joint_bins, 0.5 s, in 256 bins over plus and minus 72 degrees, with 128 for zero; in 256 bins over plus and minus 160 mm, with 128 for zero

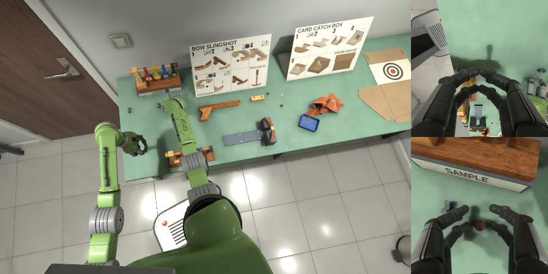R joints 10 20 24 40 23 -61 94, 709 -287 875, 53 -1 -85, 0 -100 1, 36, tips 18 -26 147, 18 26 147, -18 26 147, -18 -26 146. L joints -24 1 66 40 62 -130 -122, 497 -58 1013, -8 -24 -97, 96 -30 0, 0, tips 19 6 146, 18 -7 146, -18 -8 145, -18 5 146. Torso joints 825. Base. Camera 133 -204 2052, 25 -13 -96, -46 -89 0

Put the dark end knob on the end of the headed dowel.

128 128 128 128 128 128 128 49 128 133 128 128 123 128 128 124 128 128 131 128 128 128 128 128 128 128 128 0 128 128 128 128 128 128 128 128 128 128 128 128 128 128 128 128
